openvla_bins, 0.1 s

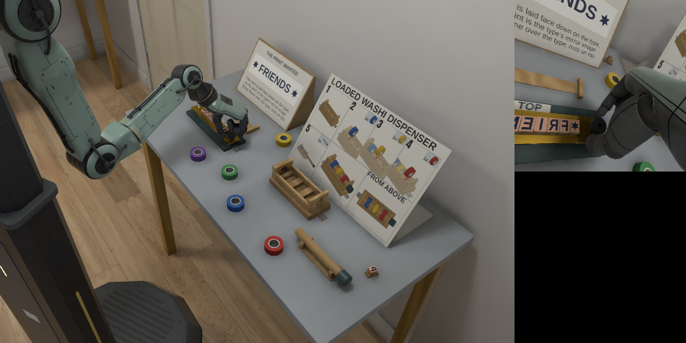R -81 -125 1508, -1 71 70, 99 -9 11, 22, tips 18 28 149, 20 85 150, 8 53 87, -13 48 79. Base. Camera 996, 1 -73 -69

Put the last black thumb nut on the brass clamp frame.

127 122 123 128 128 128 48 129 127 128 128 128 128 128 128 128 128 128 129 128 128 128
